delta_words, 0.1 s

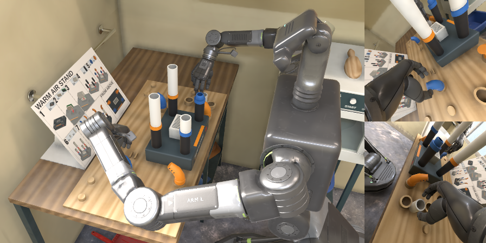R 99 918 1272, 0 100 0, -54 0 -84, 44, tips 15 17 124, 23 76 125, 6 76 125, -10 40 66, -21 39 59. L -202 886 870, -1 100 0, -30 0 -95, 41, tips 15 -19 124, 23 -75 125, 6 -75 125, -10 -40 66, -21 -39 60. Base. Camera 1009, 0 65 76, 100 0 0

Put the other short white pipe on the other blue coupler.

R left 1 down 9 near 1 open 1t500500500i500500500m500500500r500500499l500500500 L left 1 up 1 open 1t500500500i500501500m500501500r500500499l500500500 B500500500
